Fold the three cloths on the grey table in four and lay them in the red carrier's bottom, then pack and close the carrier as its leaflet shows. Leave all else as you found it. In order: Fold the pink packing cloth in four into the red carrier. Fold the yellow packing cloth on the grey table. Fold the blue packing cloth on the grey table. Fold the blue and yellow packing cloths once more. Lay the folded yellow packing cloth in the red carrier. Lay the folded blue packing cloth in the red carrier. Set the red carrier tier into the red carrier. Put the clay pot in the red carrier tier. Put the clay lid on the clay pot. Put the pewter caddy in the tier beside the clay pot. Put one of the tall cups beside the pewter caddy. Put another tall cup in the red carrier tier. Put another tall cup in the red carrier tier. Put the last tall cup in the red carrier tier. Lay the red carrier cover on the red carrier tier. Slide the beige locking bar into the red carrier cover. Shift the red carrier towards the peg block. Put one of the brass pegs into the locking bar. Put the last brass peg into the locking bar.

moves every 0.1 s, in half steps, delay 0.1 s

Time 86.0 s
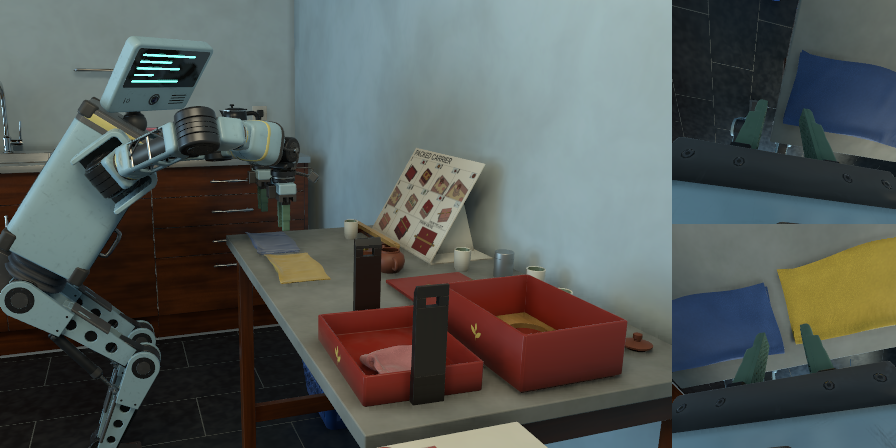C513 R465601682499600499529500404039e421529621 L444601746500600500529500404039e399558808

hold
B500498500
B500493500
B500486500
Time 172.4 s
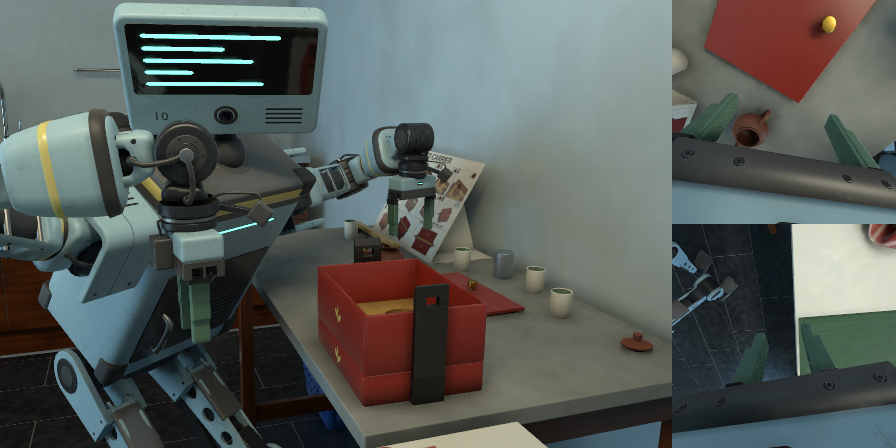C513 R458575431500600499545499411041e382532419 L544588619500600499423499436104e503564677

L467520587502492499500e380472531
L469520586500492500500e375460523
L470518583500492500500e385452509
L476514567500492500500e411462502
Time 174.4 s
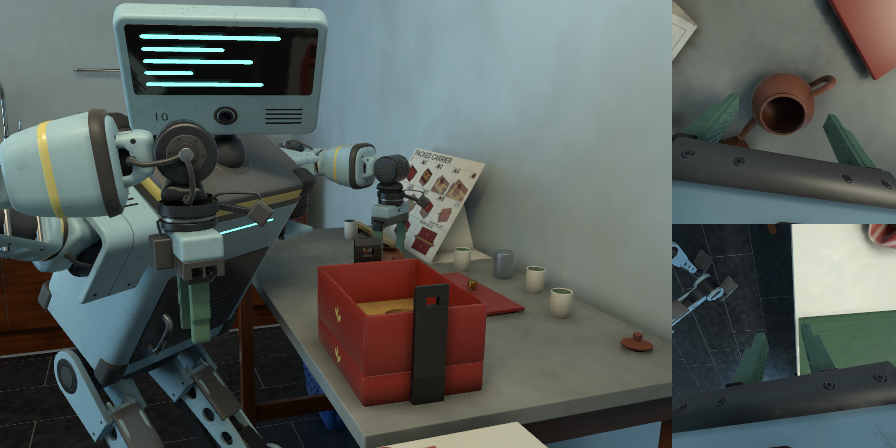C513 R458574431500600499545499411041e382532419 L536609644500600500442500418101e468554682

L500528500
L500520500
L500510500
hold
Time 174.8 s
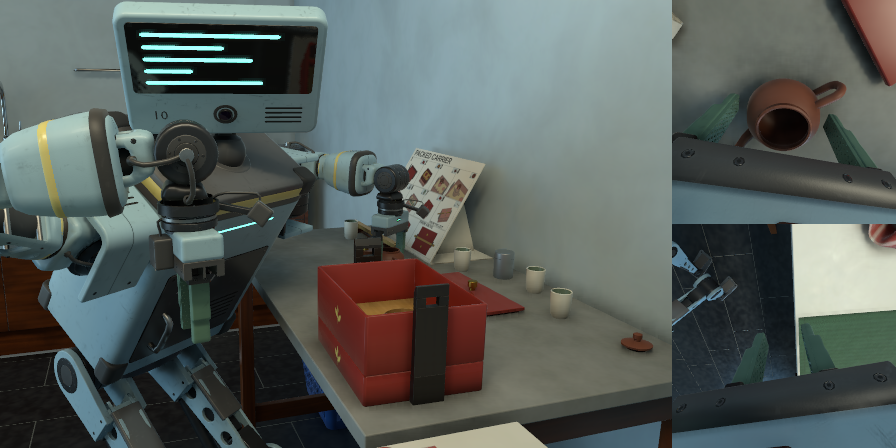C513 R458575431500600499545499411041e382532419 L536615644500600500442500418101e469555682

hold
hold
L500500500500498500495
hold
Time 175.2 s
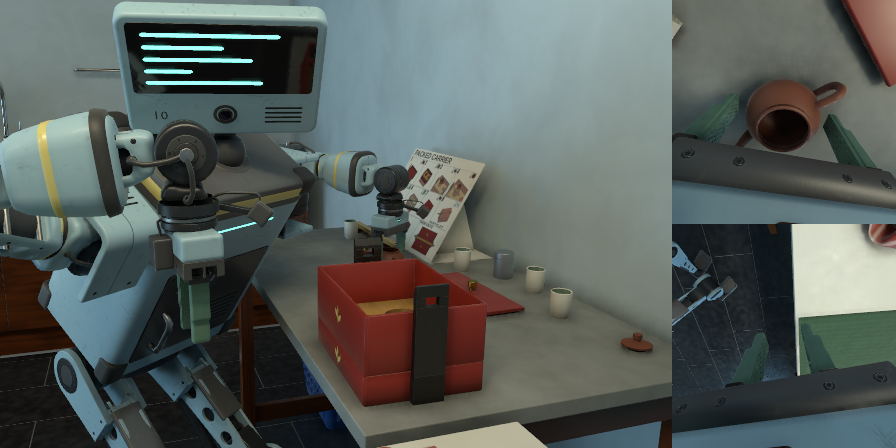C513 R458575431500600499545499411041e382532419 L536615644500600500442500418101e469555682

L500500500500500500495
hold
L500500500500500500495
hold
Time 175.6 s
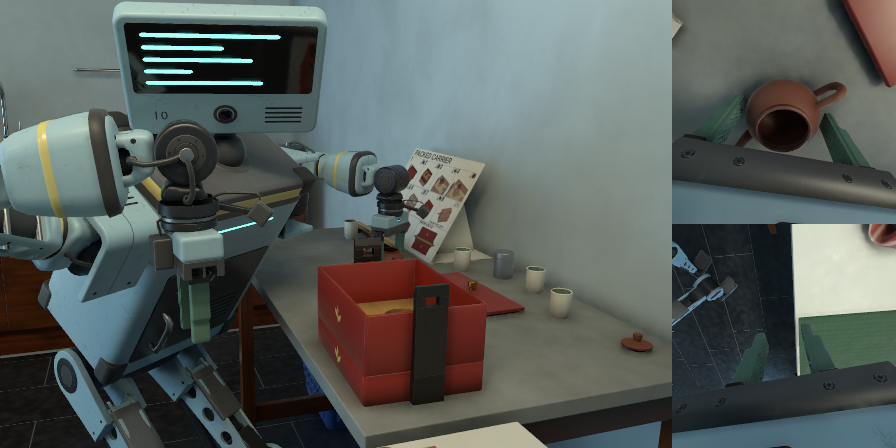C513 R458575431500600499545499411041e382532419 L536615644500600500443500418086e469555682

L500500500500500500495
hold
L500500500500500500495
hold
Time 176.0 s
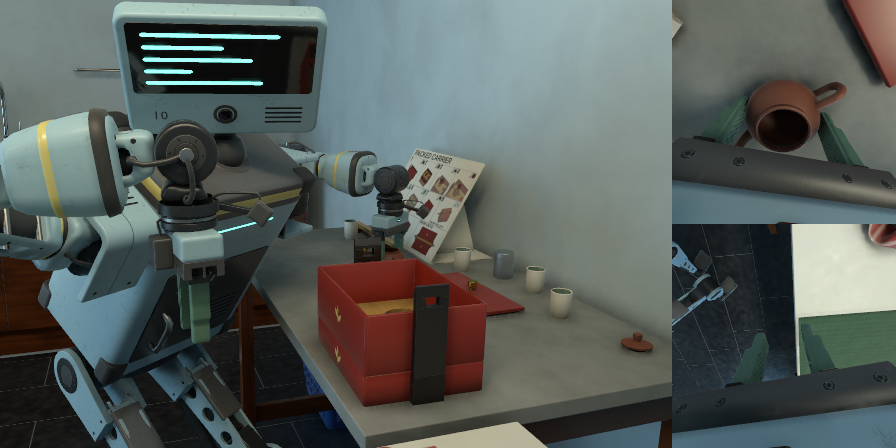C513 R458575431500600499545499411041e382532419 L536615644500600500443500418079e469555682

L500500500500500500495
hold
hold
hold
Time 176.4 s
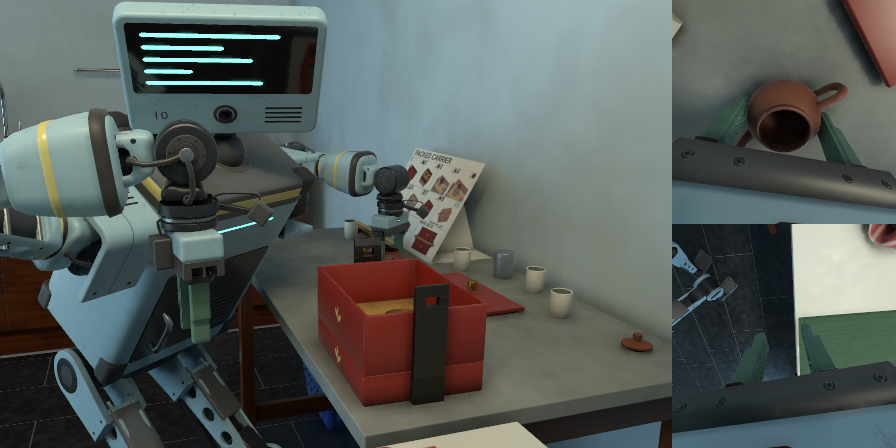C513 R458575431500600499545499411041e382532419 L536615644500600500443500418079e469555682

hold
hold
hold
hold
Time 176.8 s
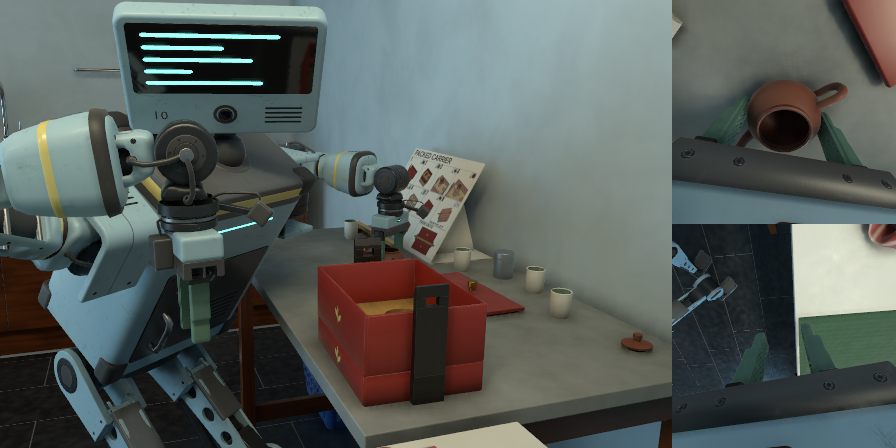C513 R458575431500600499545499411041e382532419 L536615644500600500443500418079e469555682

L500492500
L500486500
L499478498
L501470497
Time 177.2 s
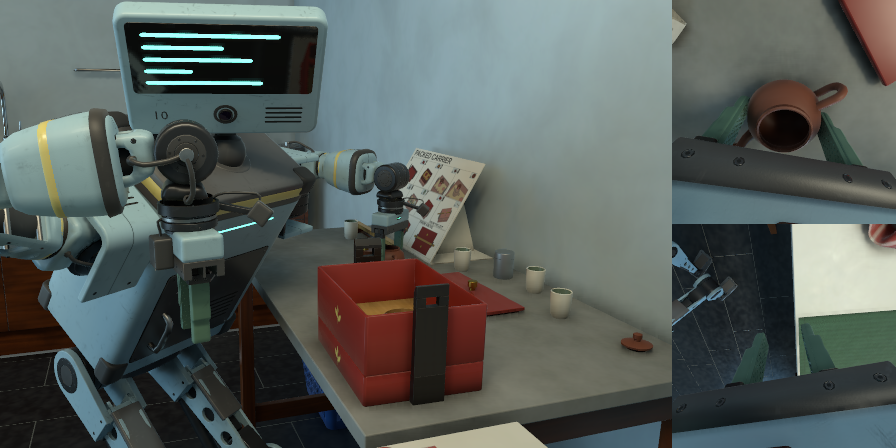C513 R458575431500600499545499411041e382532419 L536613644500600500443500418079e469554682

L502462489e507498500
L505460478e517500501
L507458462e532498501
L509454451500498500500e549500500
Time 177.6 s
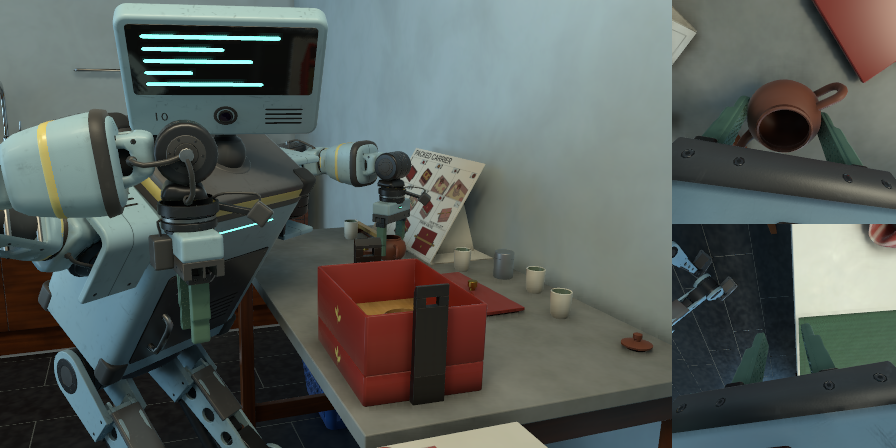C513 R458574431500600499545499411041e382532419 L537605641500600500443500418079e470554682

L512450440
L513448435500498500500
L512450433
L513454430500498500500
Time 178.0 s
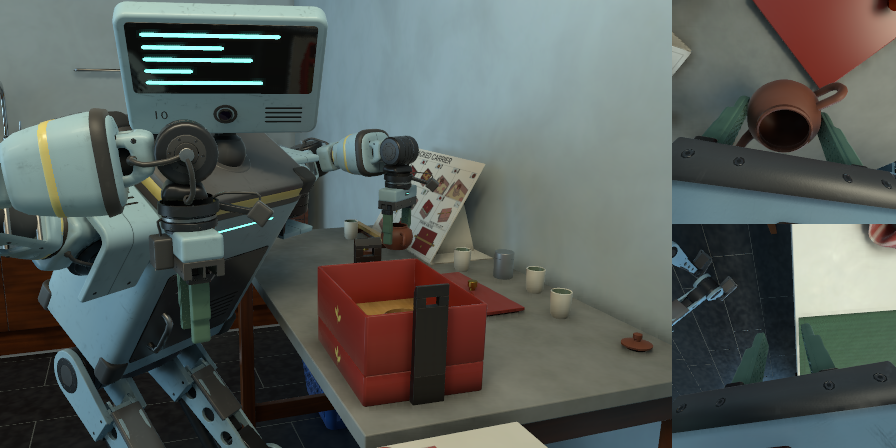C513 R458575431500600499545499411041e382532419 L539594628500600500444500417079e483553681

L513460428500498500500e583488481
L512466426500498500500
L512472421
L512474419500498500500
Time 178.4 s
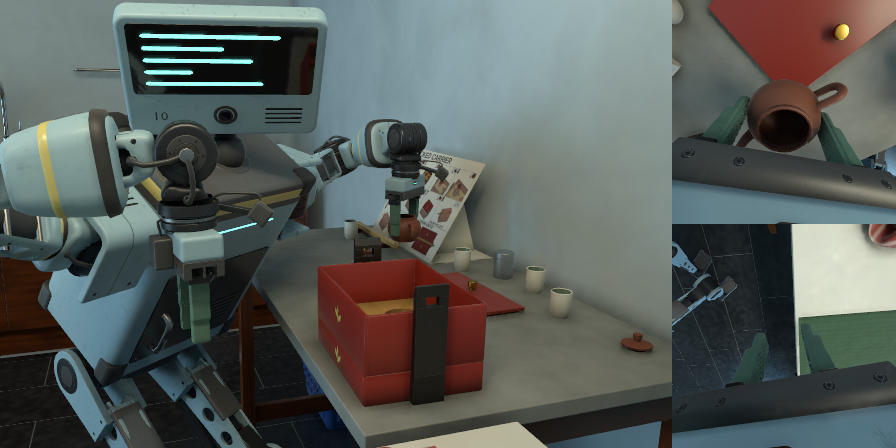C513 R458574431500600499545499411041e382532419 L542585609500600500445500416079e507552675

L512478419
L512482419500498500500
L511482417
Re500500500 L513480416500498500500e590520417
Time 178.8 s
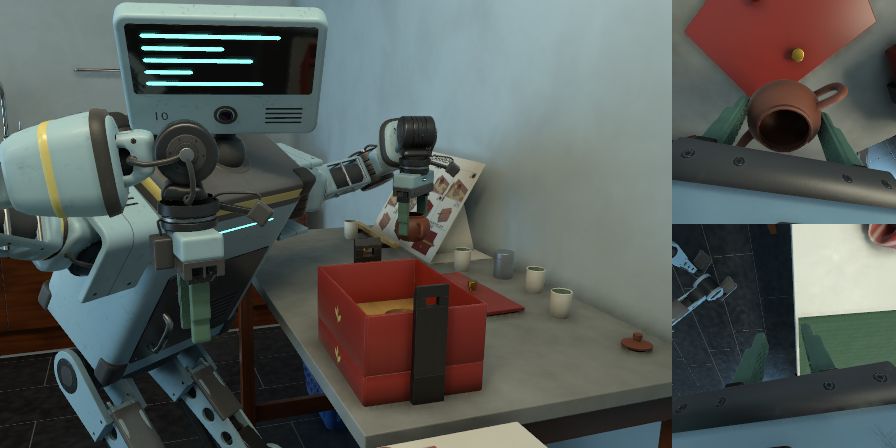C513 R458574431500600499545499411041e382532419 L545581592500600501447500415079e530558660

Re500500500 L513480416e575500420
L511480417499498498500e562484423
L510480418e554482421
L511480417498498501500e548482422
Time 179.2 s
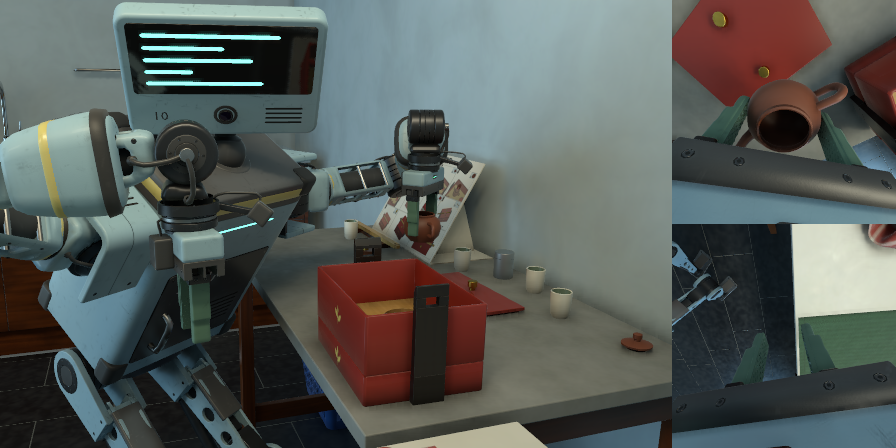C513 R458575431500600499545499411041e382532419 L547577576500600501448501415079e542557647

L509484416498498501500e540474425
Re500500500 L504484417e529462430
L499486416499498498500e521452432
L493490417499496498500e516454435
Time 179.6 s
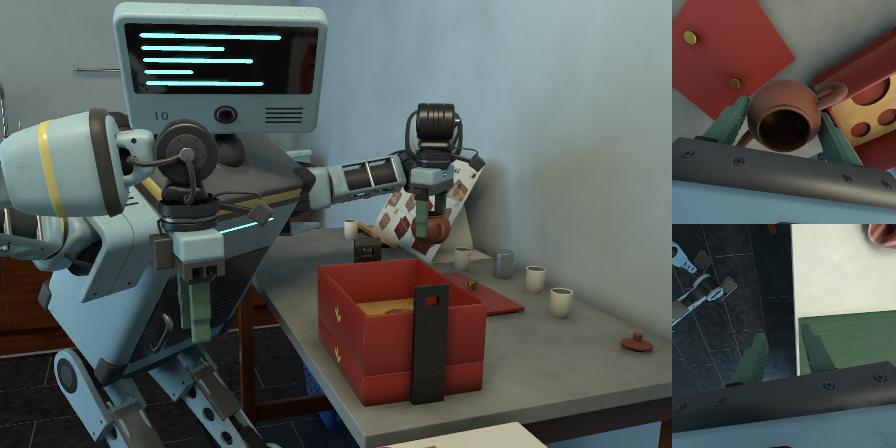C513 R458575431500600499545499411041e382532419 L548573558500600500449500414079e551551630

L486494419e510452434
L482498419498498501500e505452437
L479498421498496501500e506466430
L475500423e505478426
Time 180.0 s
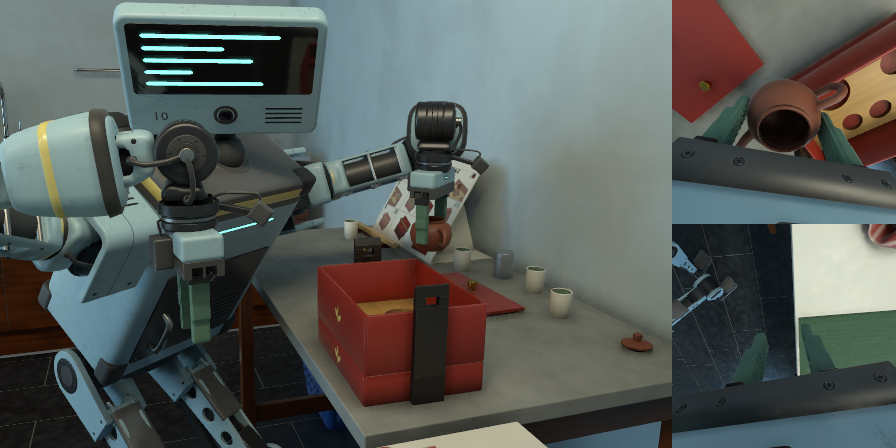C513 R458575431500600499545499411041e382532419 L545573540500600500451500413079e553541615

L472506433500498500500
L466508443
L462510455
L460512464500500500505
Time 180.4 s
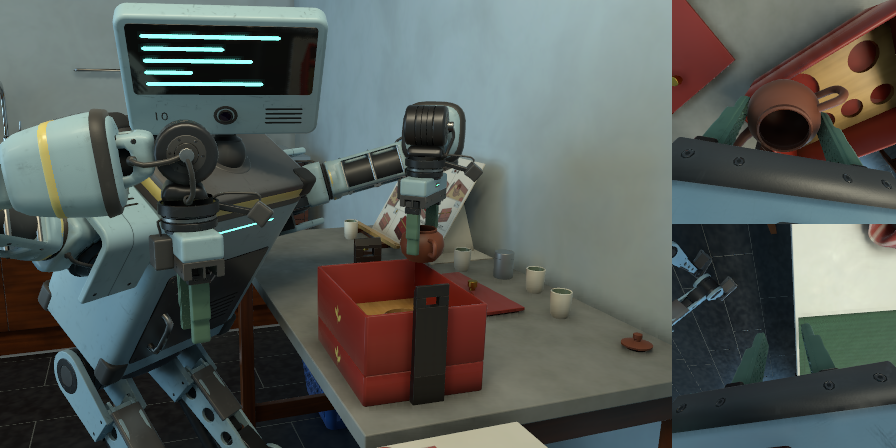C513 R458575431500600499545499411041e382532419 L537574525500600500452500412078e554538598

L467512474
L475508483
L487504491
hold
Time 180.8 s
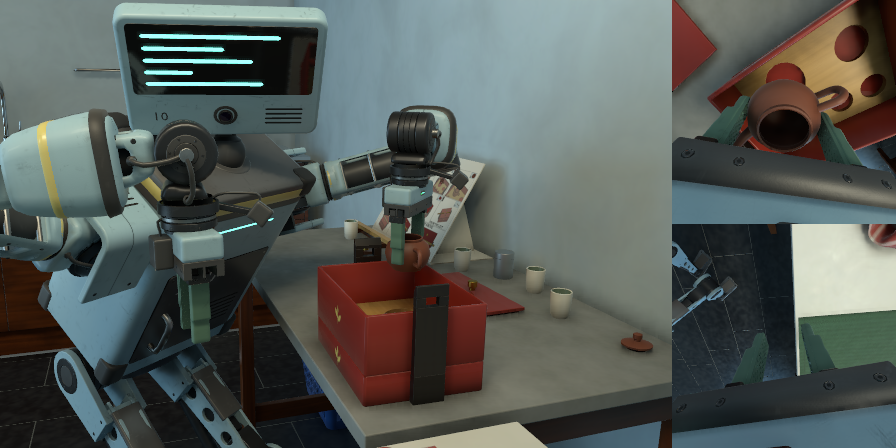C513 R458575431500600499545499411041e382532419 L532576521500600501452501412078e554538593

hold
hold
hold
hold
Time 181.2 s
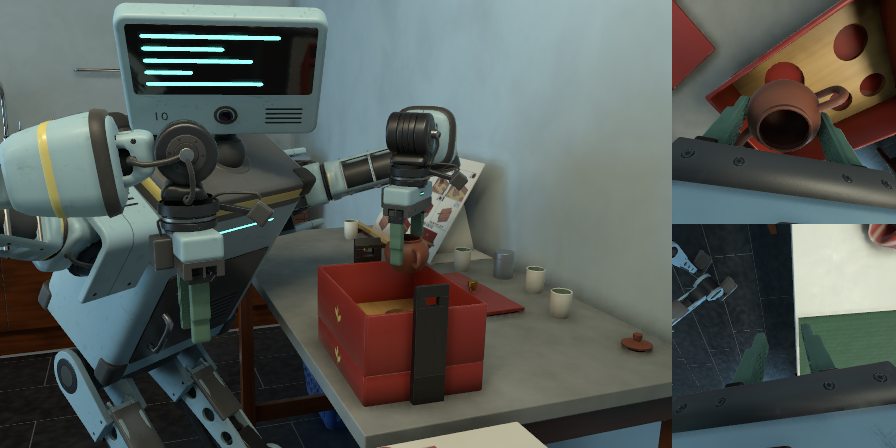C513 R458575431500600499545499411041e382532419 L532576521500600500452500412078e554538593

L500508500
L500518500
L500528500
L500536500e503510505
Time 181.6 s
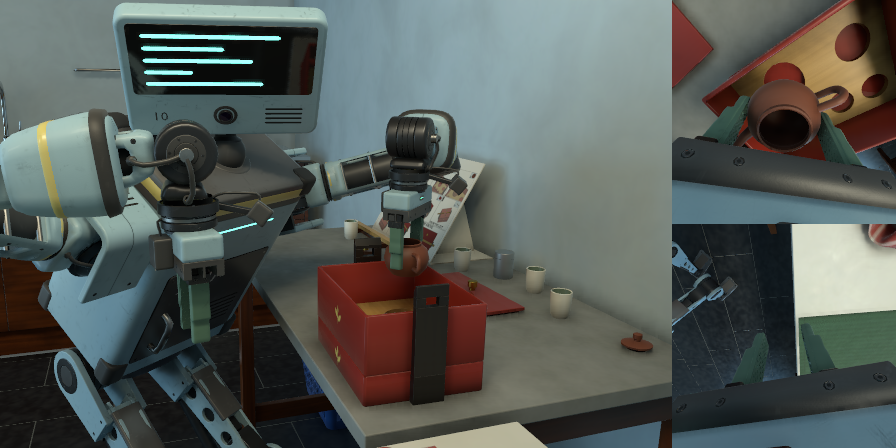C513 R458575431500600499545499411041e382532419 L532580521500600500452500412078e554540593

L500540500
L500540500
L500540500
L500540500
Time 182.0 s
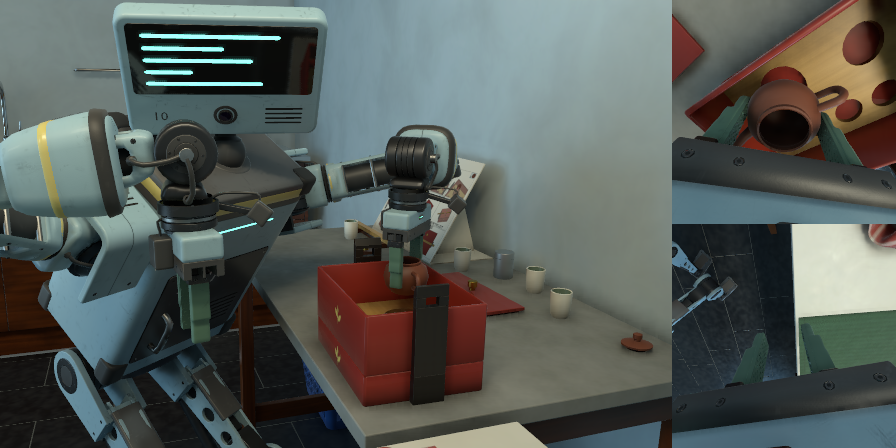C513 R458575431500600499545499411041e382532419 L532588520500600501452500412078e555542593

L502538499
L500538500
L500536500
L500530500
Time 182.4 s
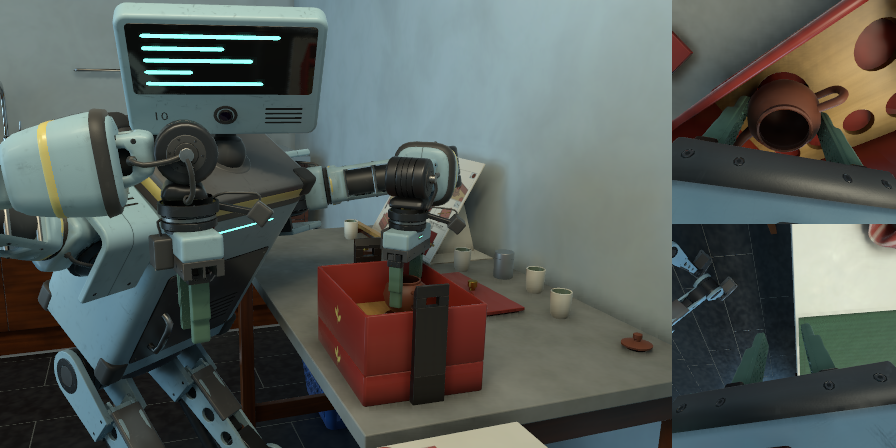C513 R458575431500600499545499411041e382532419 L532596520500600501452500412078e556546594

L500520500
L500512500
L500506500
L500504500
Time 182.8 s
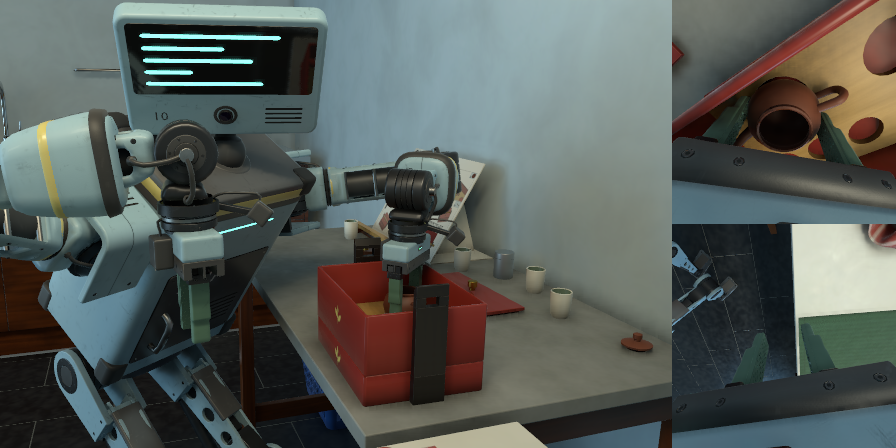C513 R458575431500600499545499411041e382532419 L532600520500600500452500412078e556549594

hold
hold
L500502500
L500504500
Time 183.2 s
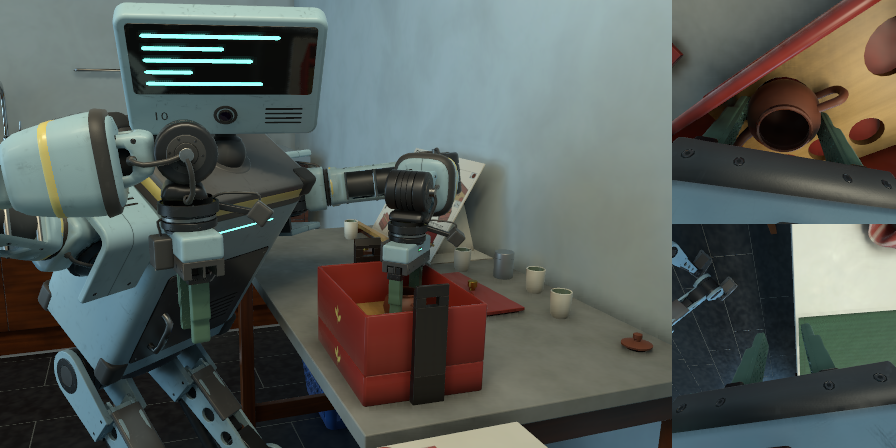C513 R458575431500600499545499411041e382532419 L532601520500600500452500412078e556550594

hold
hold
L500504500500500500510
hold
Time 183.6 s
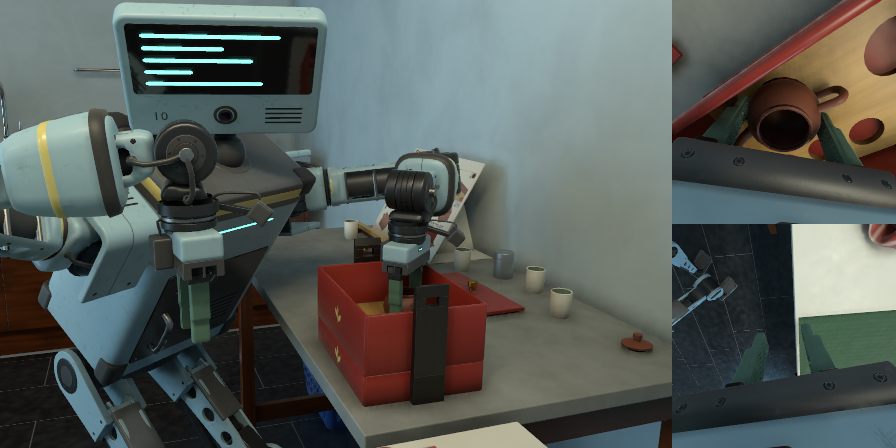C513 R458575431500600499545499411041e382532419 L532601520500600500452500412078e556550594

hold
hold
hold
hold
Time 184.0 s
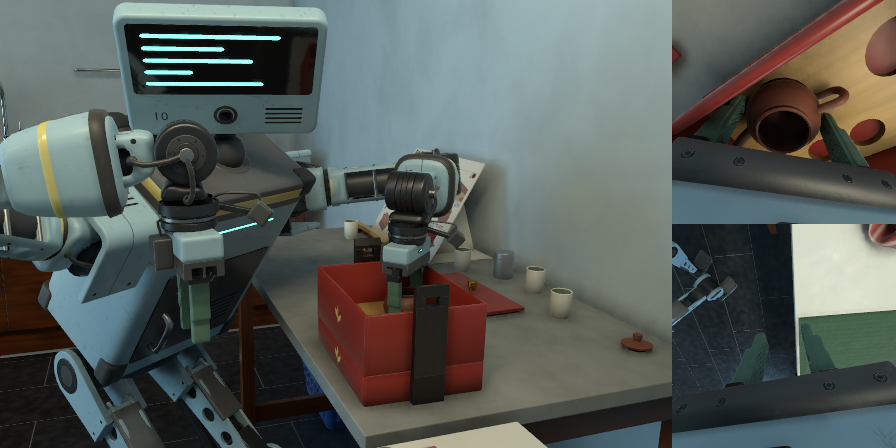C513 R458575431500600499545499411041e382532419 L532601520500600500452500412088e556550594

L500488500
L500474500
L500458500e496472500
L500448500
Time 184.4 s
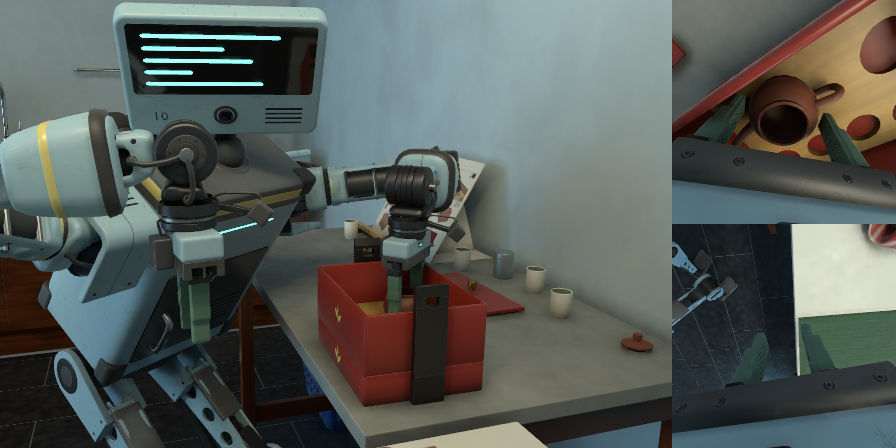C513 R458574431500600499545499411041e382532419 L532598520500600500452500412088e556549594

L500444500
L500446500
L504446500499500498500
L513452501499500498495
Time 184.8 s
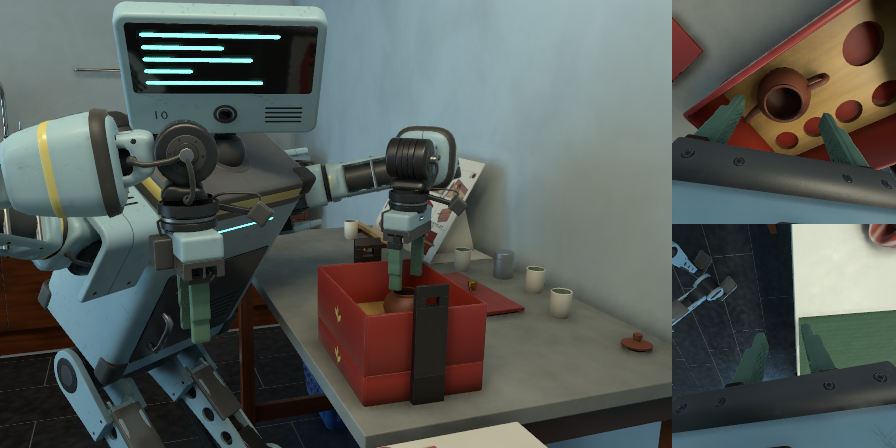C513 R458575431500600499545499411041e382532419 L532586520500600500452500412088e555542594

L531462504498498497500
L552474507497498492495
L572484509496498490500
L584492509495498489495
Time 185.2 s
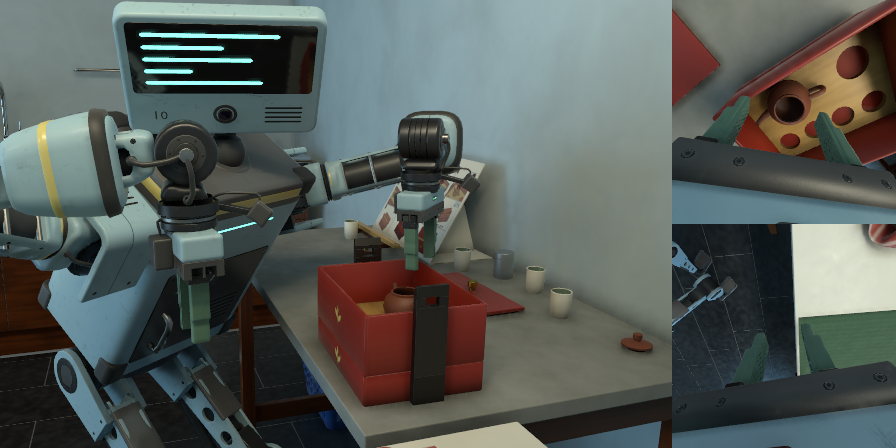C513 R458575431500600499545499411041e382532419 L540578521504600498453500412078e554539596

L592498510494496487500e500504531
L592498510493498488495e499502529
L592500510493498488500e501506523
L591508509493498485495e502510518
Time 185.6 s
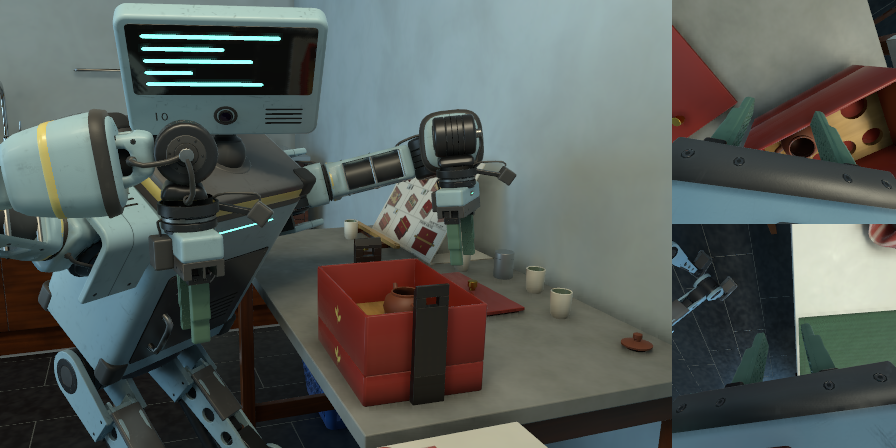C513 R458575431500600499545499411041e382532419 L560577523512599493455500411068e555540602

L591516506494498487500e502514518
L590520504494498487495e502514511
L590522504494498487500
L589524505494498487495
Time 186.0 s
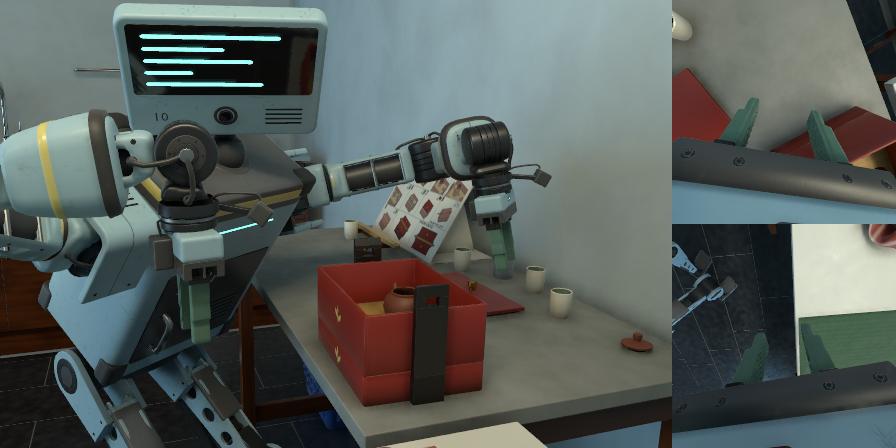C513 R458575431500600499545499411041e382532419 L580581525522597489456500410058e555543605

L589524505494498487500
L589524503494498487495
L589524503493500485500
L589524503493500485495e503514493
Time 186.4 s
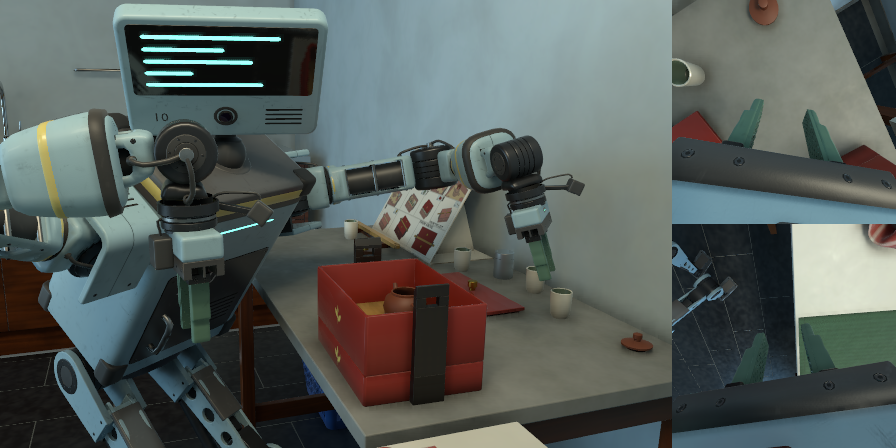C513 R458574431500600499545499411041e382532419 L599586526530594486457500410048e556547605

L589524505494498487500e502510489
L588522504494498487495
L589524503494498487500
L587522502494498487500
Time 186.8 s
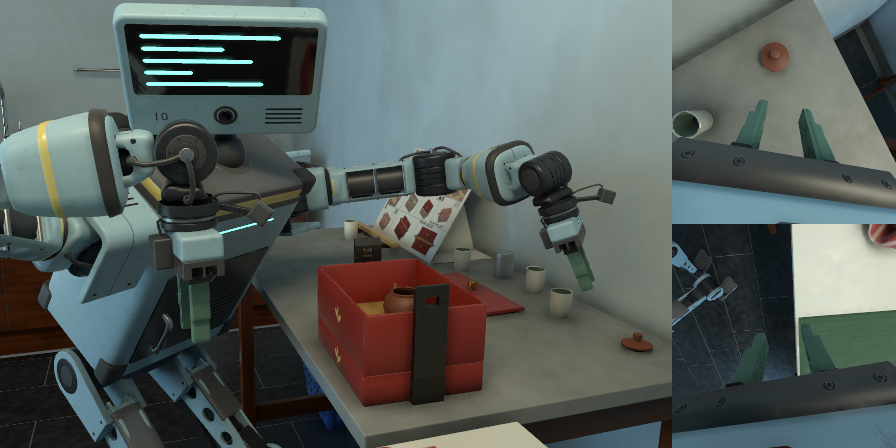C513 R458575431500600499545499411041e382532419 L619591527539590482458500409038e556550603

L570518503494500490500
L549512502495500492500
L526506500
L508500497499500498497
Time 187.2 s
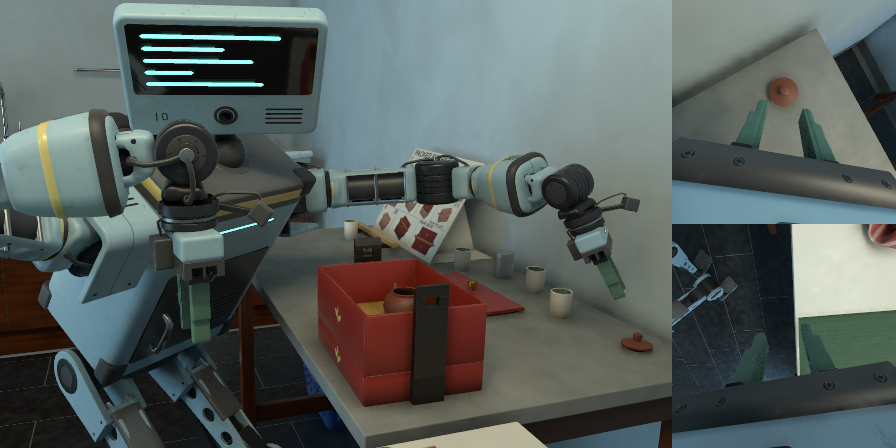C513 R458575431500600499545499411041e382532419 L632595528545587479458500409038e557554598

hold
hold
L500500500
hold
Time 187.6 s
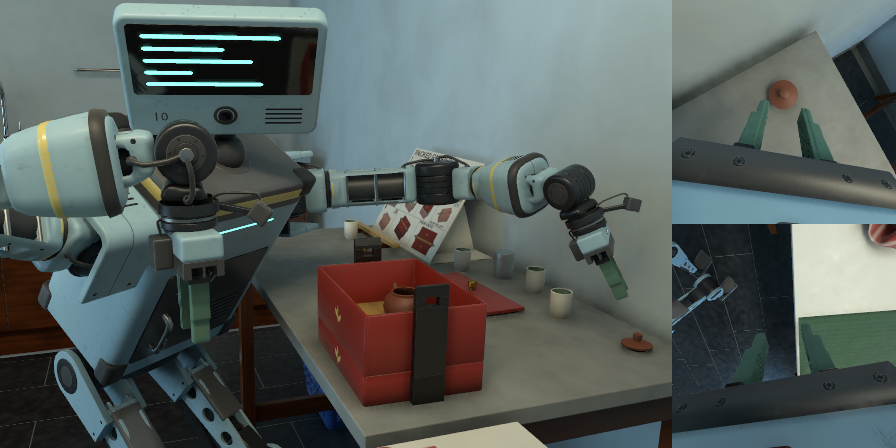C513 R458575431500600499545499411041e382532419 L633595527545587479458500409035e557554597

hold
L503508498
L508518495
L512530490
